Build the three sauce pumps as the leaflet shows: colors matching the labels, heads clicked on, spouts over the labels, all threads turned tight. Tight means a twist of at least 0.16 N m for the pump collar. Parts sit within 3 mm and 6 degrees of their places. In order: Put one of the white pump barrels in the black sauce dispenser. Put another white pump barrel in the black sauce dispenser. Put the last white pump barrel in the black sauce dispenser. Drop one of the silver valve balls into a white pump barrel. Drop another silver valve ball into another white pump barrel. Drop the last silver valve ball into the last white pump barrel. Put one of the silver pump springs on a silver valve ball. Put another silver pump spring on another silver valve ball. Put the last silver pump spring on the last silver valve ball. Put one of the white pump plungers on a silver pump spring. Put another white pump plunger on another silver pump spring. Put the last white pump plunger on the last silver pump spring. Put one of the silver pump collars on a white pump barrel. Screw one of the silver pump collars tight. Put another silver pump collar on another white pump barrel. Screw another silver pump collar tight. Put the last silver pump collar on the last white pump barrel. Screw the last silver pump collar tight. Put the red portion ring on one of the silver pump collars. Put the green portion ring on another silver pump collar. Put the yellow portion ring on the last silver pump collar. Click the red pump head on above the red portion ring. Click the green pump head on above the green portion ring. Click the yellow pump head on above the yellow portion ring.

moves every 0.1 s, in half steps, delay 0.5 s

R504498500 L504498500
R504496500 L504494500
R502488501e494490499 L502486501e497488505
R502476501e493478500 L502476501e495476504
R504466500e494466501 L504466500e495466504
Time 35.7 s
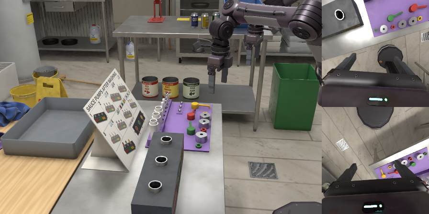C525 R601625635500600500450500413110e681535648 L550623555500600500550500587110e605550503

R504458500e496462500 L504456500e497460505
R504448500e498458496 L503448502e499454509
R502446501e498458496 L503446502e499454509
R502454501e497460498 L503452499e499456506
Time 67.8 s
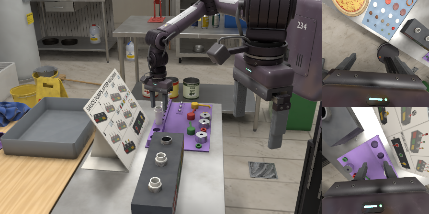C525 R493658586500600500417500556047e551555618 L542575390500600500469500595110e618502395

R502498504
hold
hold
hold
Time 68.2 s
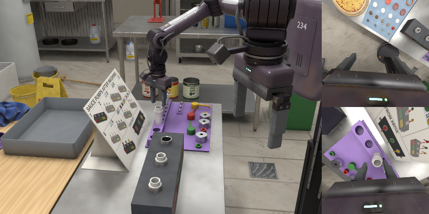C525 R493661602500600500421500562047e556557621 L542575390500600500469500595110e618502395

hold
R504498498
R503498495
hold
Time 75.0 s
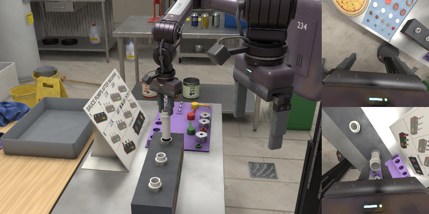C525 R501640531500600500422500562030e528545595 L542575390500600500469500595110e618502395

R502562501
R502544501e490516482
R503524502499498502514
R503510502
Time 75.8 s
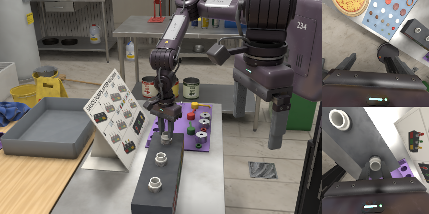C525 R501663531500600500422500562030e525554590 L542575390500600500469500595110e618502395

hold
hold
hold
hold
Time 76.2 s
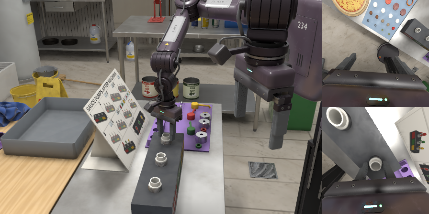C525 R501664532500600500421500562044e525555590 L542575390500600500469500595110e618502395

R500480500500500500488
R502458501
R502430504500504500500
R505414515500510500500
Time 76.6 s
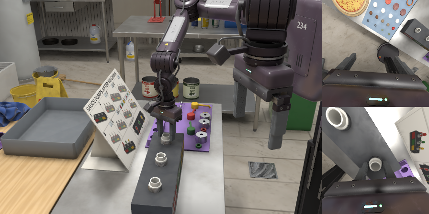C525 R501664532500600500421500562044e525555590 L542575390500600500469500595110e618502395

R509426546500530500500
R514454579500552500500
R517488598500564500500
R516512604500568500500
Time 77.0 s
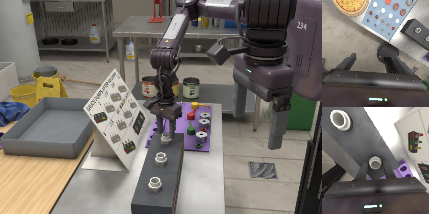C525 R501655532500600500422500563034e526551593 L542575390500600500469500595110e618502395

R517528605501568498500
R516534599501566498500
R515538597500564500500
R517540598502564501500
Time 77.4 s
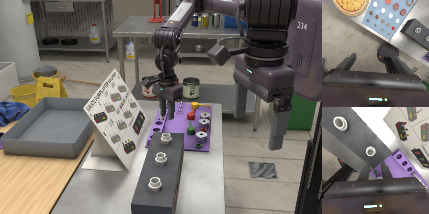C525 R504644546499600500448500585032e538550607 L543575390500600500469500595110e618502395

R518540596502564501500
R516542595500564500500
R515542597500566500500
R515540597500566500500
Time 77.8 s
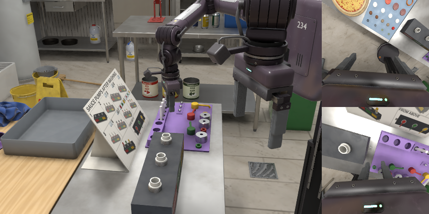C525 R506651566500600500490500600032e553555620 L542575390500600500469500595110e618502395

R515538597502564501500
R516540595502564501500
R516540595500564500500
R516540595500564500500
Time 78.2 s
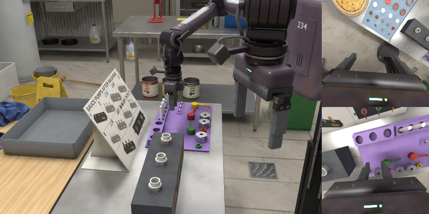C525 R509660588500600500539500592032e566558625 L542575390500600500469500595110e618502395

R516540595502564501500
R516540595502564501500
R515538594502562501500
R515534589502560501500
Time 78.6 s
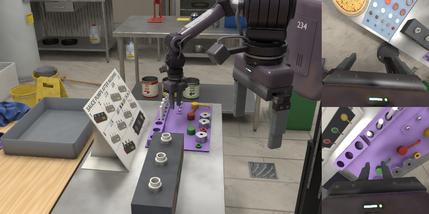C525 R513670609500600500579500562032e572558627 L542575390500600500469500595110e618502395

R512526568500546500500
R509516543499530502500
R505506519502514501500
R504500505502504501500
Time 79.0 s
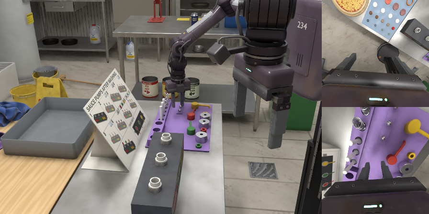C525 R516679631500600500599500517032e570558627 L542575390500600500469500595110e618502395

hold
hold
hold
hold
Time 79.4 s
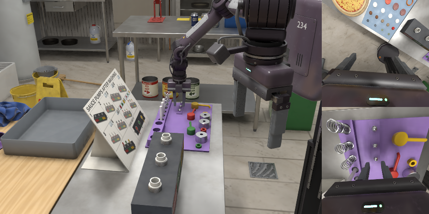C525 R518685644500600500599500486032e566559625 L542575390500600500469500595110e618502395

R502498497
hold
hold
R504498498
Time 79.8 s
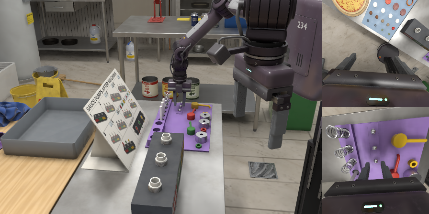C525 R518685644500600500599500486032e566559625 L542575390500600500469500595110e618502395

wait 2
R504512498
R504528498
R504534498
R501530498500502500500
R501518498
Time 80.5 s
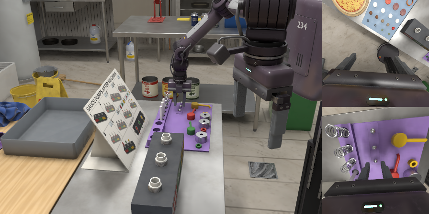C525 R518685644500600500599500486032e566559626 L542575390500600500469500595110e618502395

hold
hold
R504496498500500500479
hold
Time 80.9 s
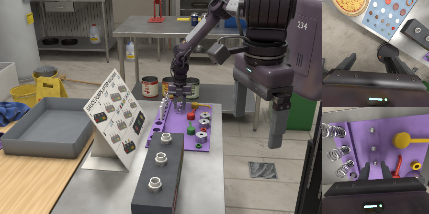C525 R518691644500600500599500486032e560562623 L542575390500600500469500595110e618502395

hold
hold
hold
R503498499
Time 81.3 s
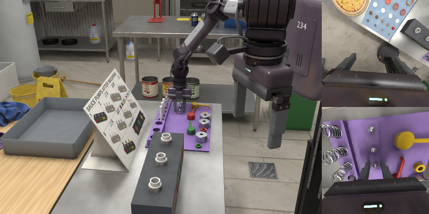C525 R518693644500600500599500485032e560562623 L542575390500600500469500595110e618502395

hold
R503498499500500500495
hold
hold
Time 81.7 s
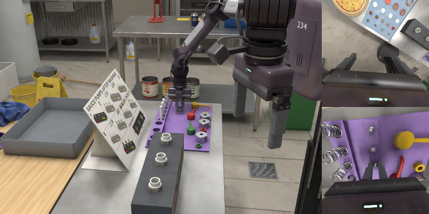C525 R518693644500600500599500485015e560562623 L542575390500600500469500595110e618502395

R502480497
R501458494
R499434478
R498416458e561476524
R494416437e551480517
R491430419
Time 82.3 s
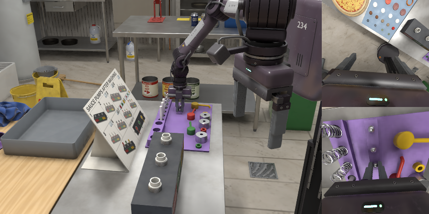C525 R518691643500600500599500485014e561561623 L542575390500600500469500595110e618502395

R488446405
R485456399
R486466397500500500500
R489472397
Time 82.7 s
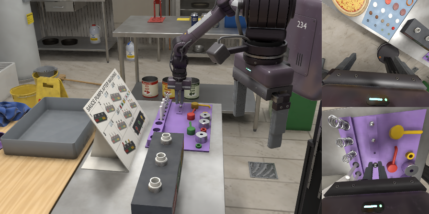C525 R517675635500600500599500485014e574557628 L542575390500600500469500595110e618502395

R489478392
R488482391
R488486391
R488488394
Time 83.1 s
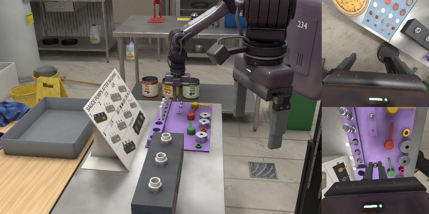C525 R514665614500600500599500485014e575556628 L542575390500600500469500595110e617502395

R487488393
R488488391
R488488391
R488488394e421506449
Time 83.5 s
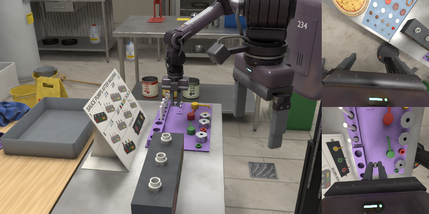C525 R510661587500600500599500485014e566557625 L542575390500600500469500595110e618502395

R488488394e419500438
R485488394e423502434
R488490394e428504427
R488488394
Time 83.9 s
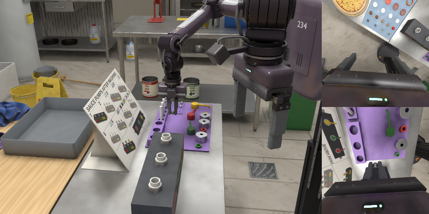C525 R507659564500600500599500485014e551559618 L542575390500600500469500595110e618502395

R485488394
R488490394
R488488394e450500406
R488488394e456484400
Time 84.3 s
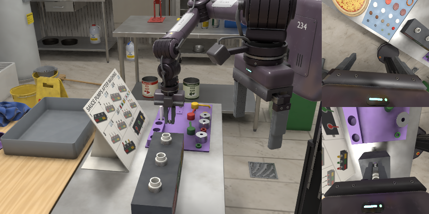C525 R504657543500600500599500485014e534560604 L542575390500600500469500595110e618502395

R485488394e464482395
R485488394e474490397
R487488396e480480389
R487488396e489474385
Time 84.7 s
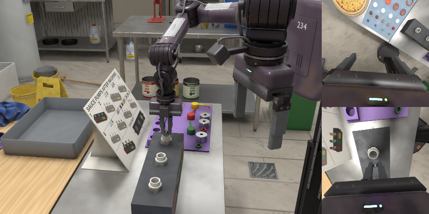C525 R500654516500600500599500485014e522561585 L542575390500600500469500595110e618502395

R487490396
R488498398
R488512401
R489526411
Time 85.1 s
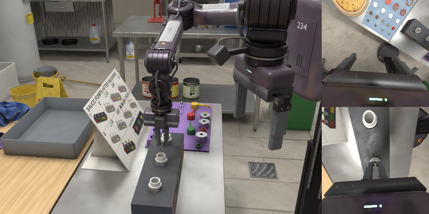C525 R497653496500600501599500485014e516557562 L542575389500600500469500595110e618502395

R493534444
R496534476
R499522497
hold
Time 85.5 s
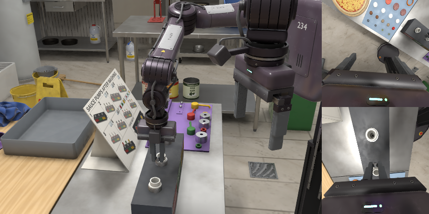C525 R494654469501600501599500485014e518557537 L542575389500600500469500595110e618502395

hold
hold
hold
hold
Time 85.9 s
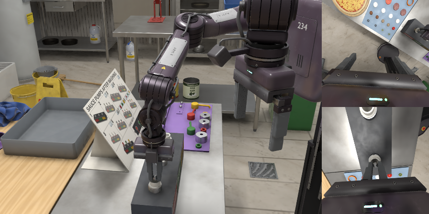C525 R493660463500600500599500485014e521562527 L542575389500600500469500595110e618502395

R503498507
R502498508
hold
hold
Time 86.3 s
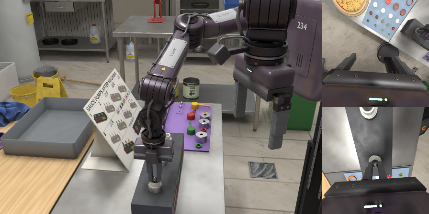C525 R493660464500600500599500485014e521562527 L542575389500600500469500595110e618502395

hold
hold
R502498504500500500513
hold
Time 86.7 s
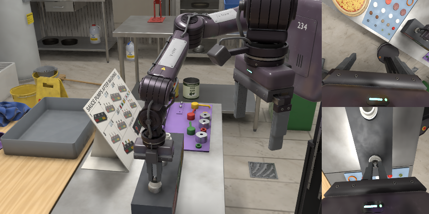C525 R493660464500600500599500485014e521562527 L542575389500600500469500595110e618502395

hold
hold
hold
hold
R504488505500500500505
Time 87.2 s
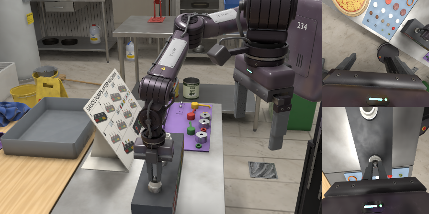C525 R493660464500600500599500485014e521562527 L542575389500600500469500595110e618502395

R505470508
R505454526
R508442559e478450562
R513450588e478440588
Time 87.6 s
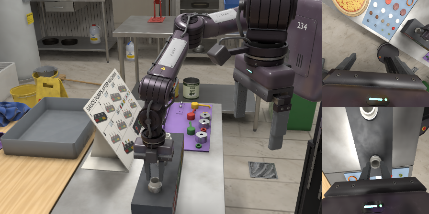C525 R493660464500600500599500485027e521562527 L542575389500600500469500595110e618502395

R516472607e485464597
R517492612e492486601
R517506612e499498600
R517514609e506500596
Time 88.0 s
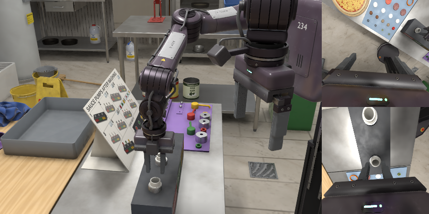C525 R494649472500600500599500485032e518555536 L542575389500600500469500595110e618502395

R518518608e514502596
R517518609e520504593
R517520609e527512590
R517520609
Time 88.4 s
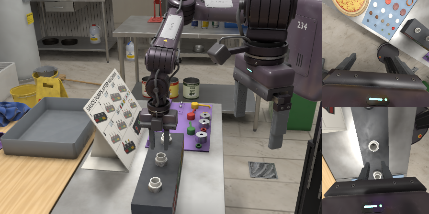C525 R497648497500600500599500485032e516550559 L542575390500600500469500595110e618502395

R517520609
R517520609
R517522609
R517520609
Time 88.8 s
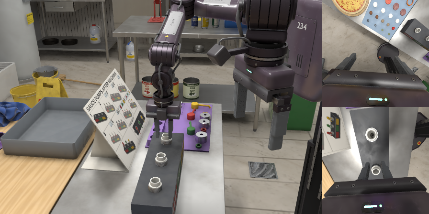C525 R501653520500600500599500485032e521551581 L542575390500600500469500595110e618502396

R518520608e563506570
R518520608
R516520607
R516520607
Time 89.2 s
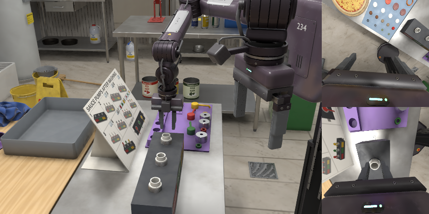C525 R504657541500600500599500485032e532553601 L542575390500600500469500595110e618502396

R518520608
R518520608
R515520608
R516518607
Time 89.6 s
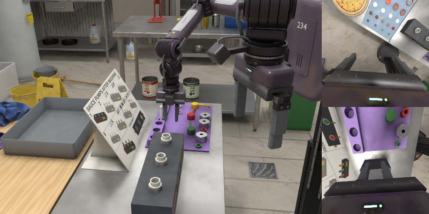C525 R507662565500600500599500485032e547556616 L542575390500600500469500595110e618502395

R519518606
R516518607
R516520607
R516520607
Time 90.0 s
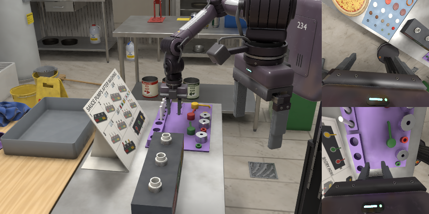C525 R510666589500600500599500485032e563558624 L542575390500600500469500595110e618502395

R517518605
R517518605
R517518605
R517522605
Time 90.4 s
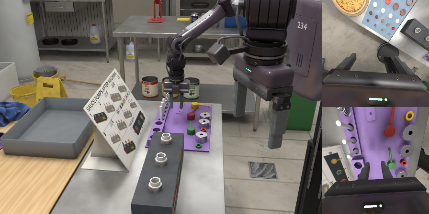C525 R514671613500600500599500485032e573559627 L542575390500600500469500595110e618502396

R517526602
R512528583
R507532549
R505526519
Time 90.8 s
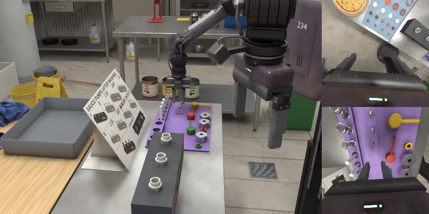C525 R517676640500600500599500485032e574558628 L542575390500600500469500595110e618502396

R505510503
hold
hold
hold
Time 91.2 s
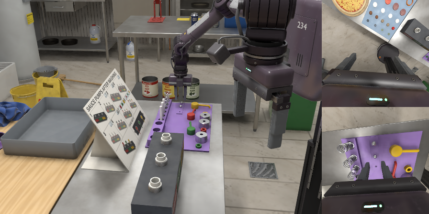C525 R519683655500600500599500485032e566560625 L542575390500600500469500595110e618502395

hold
hold
R500498496
hold
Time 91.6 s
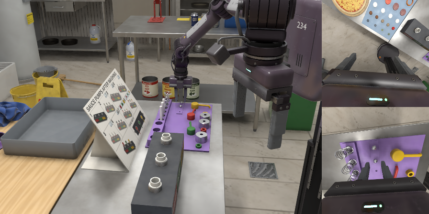C525 R520684655500600500599500485032e565560625 L542575390500600500469500595110e618502395

R502498497
hold
hold
R503514499
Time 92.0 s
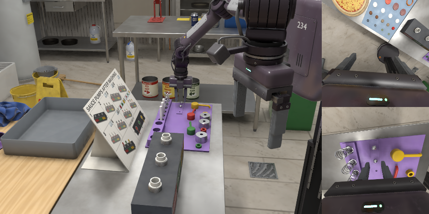C525 R519684655500600500599500485032e565560625 L542575390500600500469500595110e618502396

R503530499
R504536498
R503532499
R501518498e491518492
Re500512500
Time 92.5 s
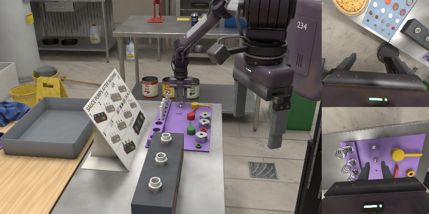C525 R519685655500600500599500485032e563561624 L542575390500600500469500595110e618502395

R506498499
R501496498499498502479
hold
R503498499500500500500
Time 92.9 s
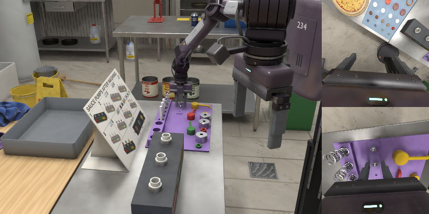C525 R519693655500600500599500485032e558564622 L542575390500600500469500595110e618502396

hold
hold
R503498499500500500495
hold
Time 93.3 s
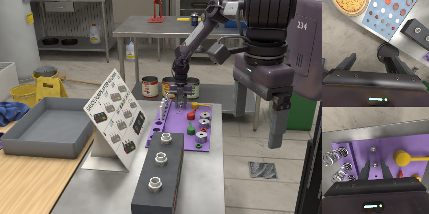C525 R520693655500600500599500486027e559565622 L542575390500600500469500595110e618502395

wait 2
R501480498
R503460492
R499436471
R494422449
R492428426500500500500
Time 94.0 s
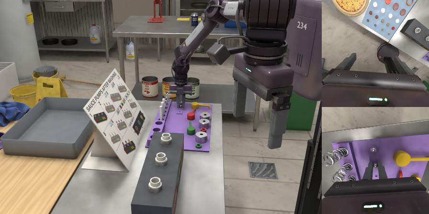C525 R520693655500600500599500486014e559565622 L542575390500600500469500595110e618502395

R490442409
R487456400
R486466397
R487474396
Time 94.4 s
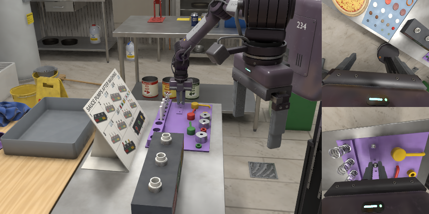C525 R519680649500600500599500486014e569558626 L542575390500600500469500595110e618502395

R487478396
R488482394
R487482393
R487482393
